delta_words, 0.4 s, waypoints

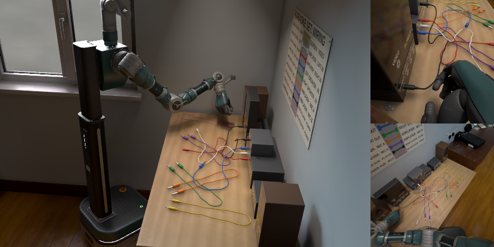R 289 889 1844, 54 84 -9, -30 9 -95, 11, tips 17 29 106, 17 66 108, 6 43 74, -10 40 66, -21 39 60. Base. Camera 1767, 1 46 89, 100 -2 0

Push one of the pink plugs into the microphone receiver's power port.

R left 10 down 66 away 22 tipnear 4 cw 4 tipleft 2t500499500i499500500m500500500r500500500l500500500 B500500500
